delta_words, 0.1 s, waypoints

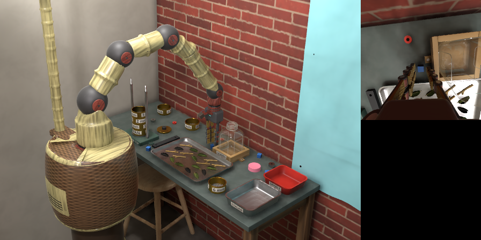R 163 1241 2246, 0 100 0, 59 0 -81, 32. Base. Camera 2046, 0 45 89, 100 0 0

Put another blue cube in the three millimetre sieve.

R down 14 tipaway 0 close 22 B500500500
